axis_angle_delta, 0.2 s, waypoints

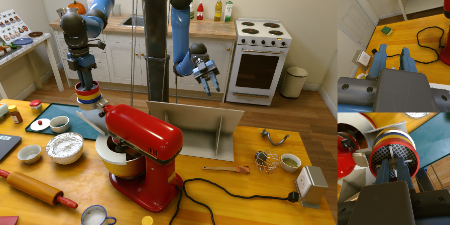R 701 40 387, 0 0 -100, -27 -96 0, 15. L 533 493 360, 80 49 -34, 26 -80 -54, 27. Base. Camera 1335 587 837, -76 -26 -60, -33 94 1

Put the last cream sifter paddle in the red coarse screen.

right position: 0.1 -0.1 -0.2; rotation: 0.93 -0.37 -0.01 0.1; gripper: 3.1
left position: 0.0 0.0 0.0; rotation: 0.57 0.57 -0.58 0.9
base: 0.0 0.0 0.0
